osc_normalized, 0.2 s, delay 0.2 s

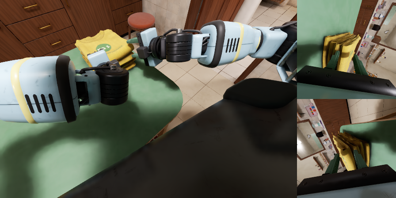R 594 -192 95, 85 32 -42, -43 -6 -90, 44. L 576 -58 94, 91 -3 -41, 41 7 91, 43. Base. Head -30 58. Camera 199 -35 397, 46 -27 -85, -50 -87 0

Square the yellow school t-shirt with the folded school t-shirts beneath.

[0.061, 0.009, -0.005, 0.000, 0.000, 0.000, 0.19, 0.055, 0.010, -0.007, 0.000, 0.000, 0.000, 0.22, 0.000, 0.000, 0.000, 0.000, 0.000]
